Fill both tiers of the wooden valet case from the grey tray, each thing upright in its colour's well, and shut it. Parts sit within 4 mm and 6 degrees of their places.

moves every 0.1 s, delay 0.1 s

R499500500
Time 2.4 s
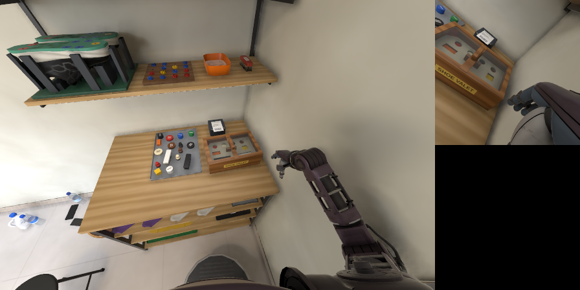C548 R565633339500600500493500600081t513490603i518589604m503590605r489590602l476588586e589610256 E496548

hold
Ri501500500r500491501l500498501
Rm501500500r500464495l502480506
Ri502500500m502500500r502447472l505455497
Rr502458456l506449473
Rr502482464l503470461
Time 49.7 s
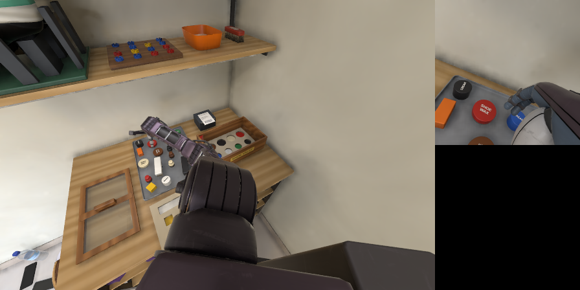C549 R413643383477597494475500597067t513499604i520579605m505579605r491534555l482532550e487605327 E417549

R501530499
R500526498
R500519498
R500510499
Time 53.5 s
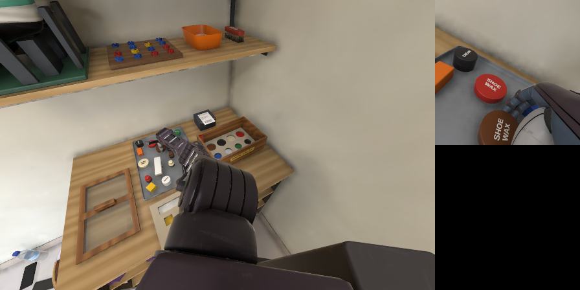C549 R415665390478597491463500593049t513508604i520569606m505569605r491534553l482533548e479603326 E417549

Rr500500498l500500498
Ri499492499r500500498l500500498
hold
R501492498r500500498l500501498
R501480498
R503464499
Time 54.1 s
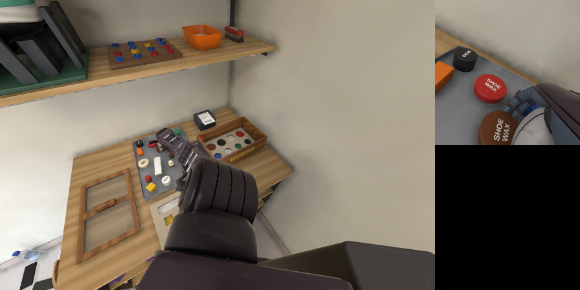C549 R415665390478597491463500593049t513508605i520569605m505569605r492534550l482534545e480603326 E417549

R506453499500501501500r500501498l500501499
R517451499500503501500
R531457500499505500500
R544466500499507500500
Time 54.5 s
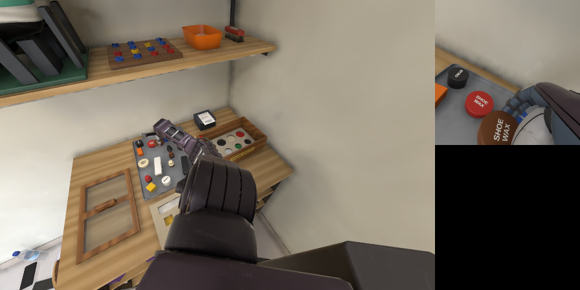C549 R418649390477597492465499594049t513507605i520569605m505569605r492535548l482535543e489603329 E417549

R551473500499509500500
R554480500500509500500r500501499
R557487501500510499500e545498494
R557494501499510499500
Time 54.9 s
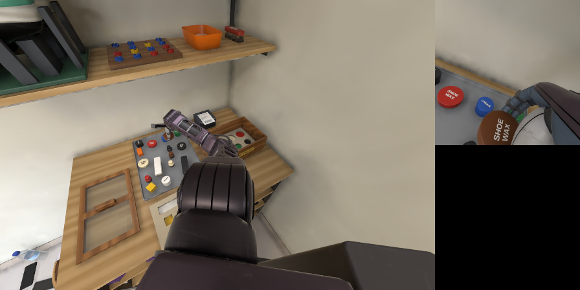C549 R436638391476597494475500597049t513507605i520569605m505569605r492535547l482535543e507602330 E417549

R558496501499510499500
R558497500499510500500
R558497501500510500500
R558501501500510499500
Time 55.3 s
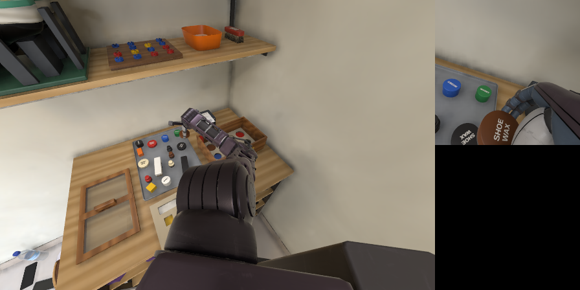C549 R458636392476597496488501599049t513507605i520569605m505569605r492536547l482535543e523603325 E417549

R555508501500510499500
R549517500500509499500
R541525500500507499500e517505482
R532527500500506499500e512504486
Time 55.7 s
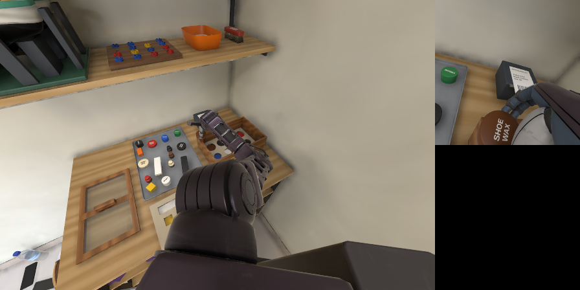C549 R480639393476597499501501600049t513507605i520569605m505569605r492536547l482535543e533605317 E417549

R523523500500504500500
R514514499500503500500
hold
hold
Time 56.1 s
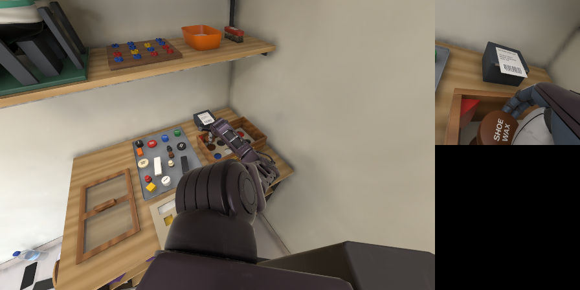C549 R490648393476597500507501600049t513507605i520569605m505569605r492536547l482535543e537607312 E417549

hold
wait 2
R498499500
hold
hold
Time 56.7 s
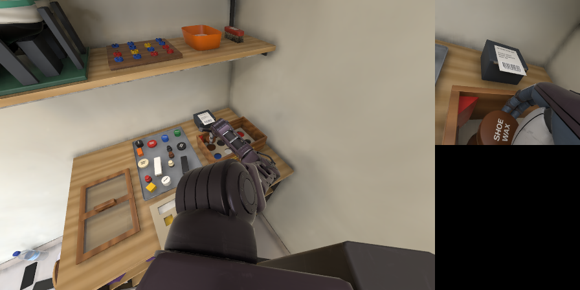C549 R491648393476597501508501600049t513507605i520569605m505569605r492536547l482535543e537607312 E417549

R498500499
hold
hold
R500508499
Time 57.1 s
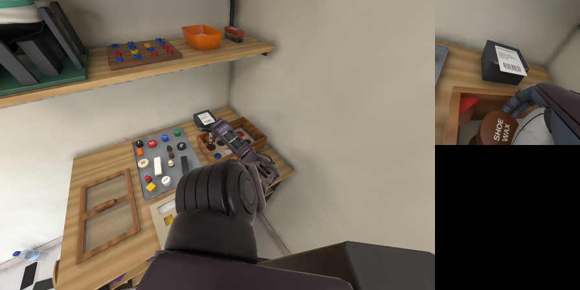C549 R490648393476597501508501600049t513507605i520569605m505569605r492536547l482535543e537607312 E417549

R500517499500500499500
R500524499
R499524499
R499521498
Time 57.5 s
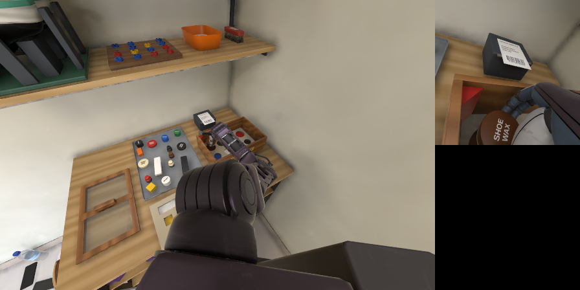C549 R490655393477597500508502600049t513507605i520569605m505569605r492536547l482535543e535608312 E417549

R499515498
R499508499
hold
hold
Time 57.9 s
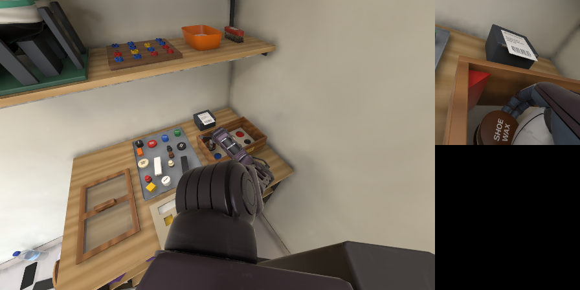C549 R491661393477597500508502600049t513507605i520569605m505569605r492536547l482535543e533610311 E417549

hold
R498503499500500498500
R498507499500500497500t501511499i499494499m500495499
R498506499t500504500i500498500m500498500
Rt500499500i500501500m500501500
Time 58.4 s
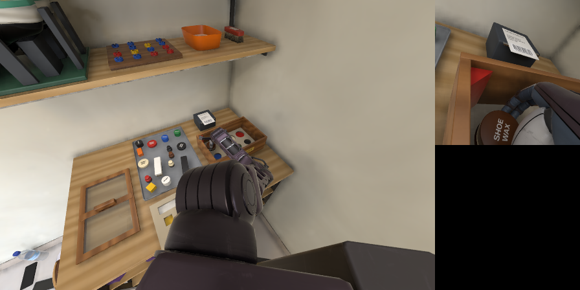C549 R490662393479598500508501600049t513507605i520569605m505569605r492536547l482535543e532611311 E417549

Rt500497500i500503500m500503500
Rt500495500i500505500m500505500
Ri500506500m500506500r500500503l501498502
Rt500498500r500499503l501498503
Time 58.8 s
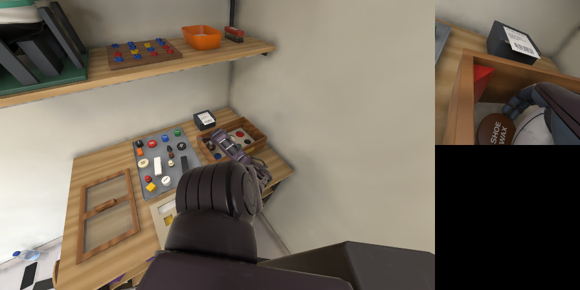C549 R490663393479598500508501600055t513504605i520572605m505572605r492536547l482535543e532611311 E417549

Rr500498506l500499505
Rr500500503
Rr500500503l500500503
hold
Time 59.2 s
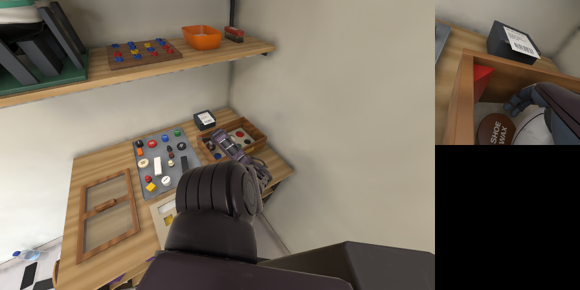C549 R490663393479598500508501600062t513502605i520576605m505576605r492534552l482533548e532611311 E417549

Rr500500502
Rl500500501
hold
R499493499r500499501
R499480499
R499465499
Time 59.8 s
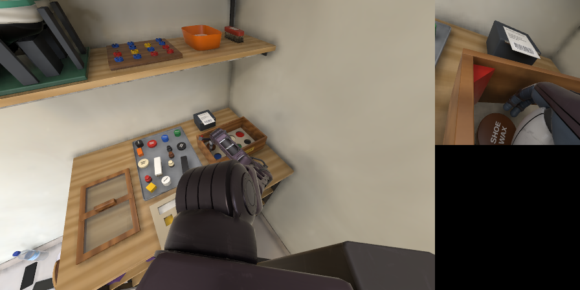C549 R490662393479598500508501600062t513502605i520576605m505576605r492534555l482533550e532611311 E417549

R498454499
R493449499500499499500t500498500i500503500m500503500
R483448500
R469462500500498497500t500498500e491487523
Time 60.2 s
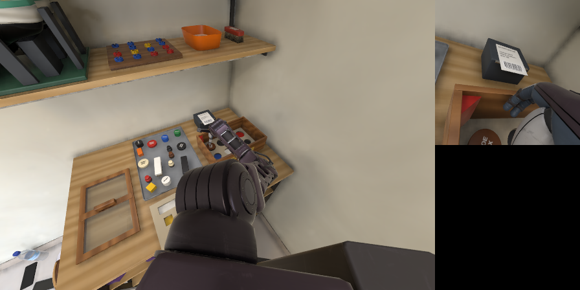C549 R489646393479598500508501600063t513502605i520577605m505577605r492534555l482533550e536607313 E417549

R454483501500494494500e478489527
R447505501501492492500e469494526
R446519501501492492500
R448528500501493493500
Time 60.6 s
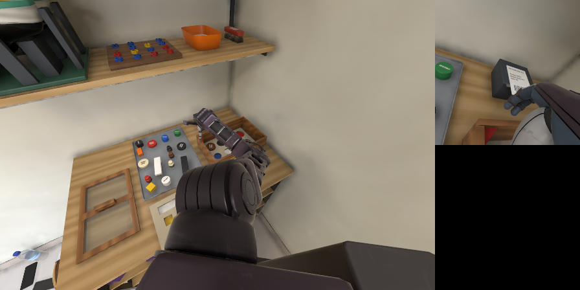C549 R474638393486599500501500600067t513500604i520579605m505579605r492534555l482533550e529603323 E417549

R450530500501494493500
R454528500501495494500
R459525500501495495500
R467520500500496496500
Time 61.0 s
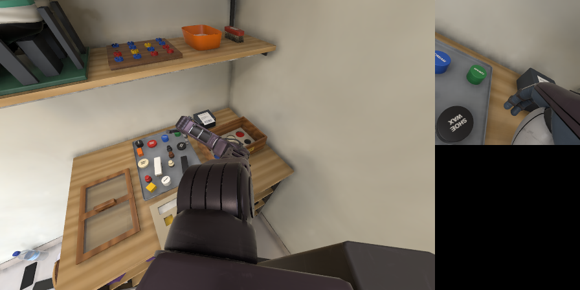C549 R455649394496600500493500600067t513500604i520579605m505579605r492534555l482533550e513604328 E417549

R476514500500497497500
R486508499500498499500
R494503499
hold
